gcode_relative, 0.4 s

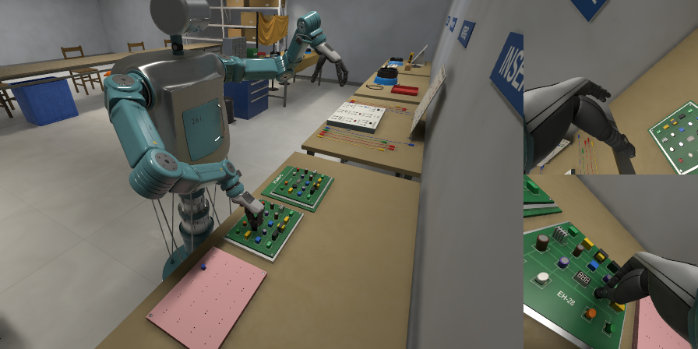R 403 -112 35, 3 0 -100, 100 -1 3, 0, tips 14 41 124, 16 52 126, 6 44 71. L 471 350 448, 0 0 -100, -100 0 0, 96, tips 15 12 123, 21 -106 124, 4 -106 125. Base. Camera 754 -714 682, -40 75 -53, 88 48 1

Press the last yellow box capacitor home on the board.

T1 G91 G1 X-0.6 Y-33.8 Z8.1
